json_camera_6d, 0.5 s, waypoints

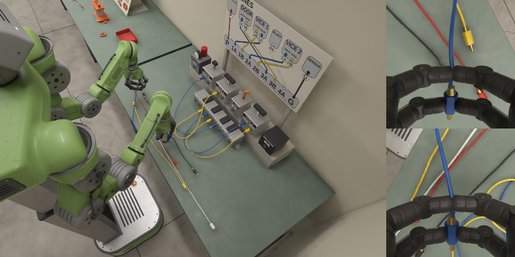R -128 35 1087, -2 54 84, 34 -79 51, 0, tips 18 -3 129, 18 7 129, -18 12 129, -18 -11 129. L -306 -225 1250, -3 53 85, -100 -9 3, 0, tips 19 7 130, 18 -4 130, -18 -11 130, -18 12 130. Base. Camera 1049, 2 -54 -84
{"right": {"position": [-0.128, 0.035, 1.087], "rotation": [-0.939, -0.300, 0.166, 0.342, -0.788, 0.513], "gripper": 0.000, "thumb": [0.018, -0.003, 0.129], "index": [0.018, 0.007, 0.129], "middle": [-0.018, 0.012, 0.129], "ring": [-0.018, -0.011, 0.129]}, "left": {"position": [-0.306, -0.225, 1.250], "rotation": [-0.094, 0.842, -0.531, -0.995, -0.093, 0.028], "gripper": 0.000, "thumb": [0.019, 0.007, 0.130], "index": [0.018, -0.004, 0.130], "middle": [-0.018, -0.011, 0.130], "ring": [-0.018, 0.012, 0.130]}, "base": [0.000, 0.000, 0.000]}

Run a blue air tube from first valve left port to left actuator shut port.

{"right": {"position": [-0.105, 0.002, 1.084], "rotation": [-0.999, -0.039, 0.003, 0.035, -0.841, 0.540], "gripper": 0.000, "thumb": [0.018, 0.014, 0.115], "index": [0.018, -0.018, 0.109], "middle": [-0.018, -0.014, 0.110], "ring": [-0.018, 0.014, 0.110]}, "left": {"position": [-0.238, -0.196, 1.207], "rotation": [-0.412, 0.766, -0.493, -0.911, -0.354, 0.211], "gripper": 0.000, "thumb": [0.018, -0.008, 0.119], "index": [0.018, 0.018, 0.113], "middle": [-0.018, 0.010, 0.115], "ring": [-0.018, -0.011, 0.115]}, "base": [0.000, 0.000, 0.000]}
